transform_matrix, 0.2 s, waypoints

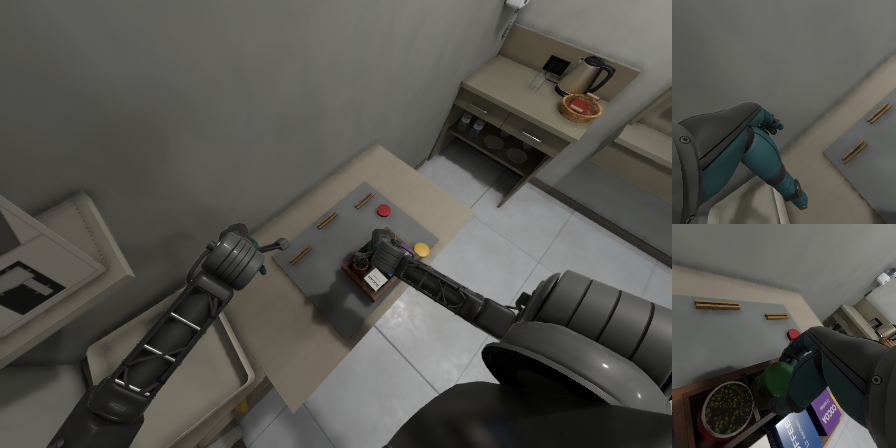R 354 -382 110, 0 0 -100, 61 -79 0, 54, tips 14 10 124, 24 78 125, 6 79 125, -10 43 55. L 517 -50 357, 0 0 -100, -98 18 0, 96, tips 15 12 123, 21 -106 124, 4 -106 125, -13 -107 122. Base. Camera 207 -45 927, 34 -33 -88, -69 -72 0
right matrix: 0.792 0.610 -0.004 0.354 0.610 -0.792 -0.002 -0.382 -0.005 -0.001 -1.000 0.110; gripper: 0.054; thumb: 0.014 0.010 0.124; index: 0.024 0.078 0.125; middle: 0.006 0.079 0.125; ring: -0.010 0.043 0.055
left matrix: -0.176 -0.984 -0.001 0.517 -0.984 0.176 0.002 -0.050 -0.002 0.001 -1.000 0.357; gripper: 0.096; thumb: 0.015 0.012 0.123; index: 0.021 -0.106 0.124; middle: 0.004 -0.106 0.125; ring: -0.013 -0.107 0.122
base: 0.000 0.000 0.000

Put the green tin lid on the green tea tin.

right matrix: 0.792 0.610 -0.005 0.354 0.610 -0.792 -0.002 -0.382 -0.005 -0.001 -1.000 0.111; gripper: 0.040; thumb: 0.014 0.012 0.124; index: 0.024 0.077 0.125; middle: 0.006 0.078 0.125; ring: -0.010 0.043 0.056
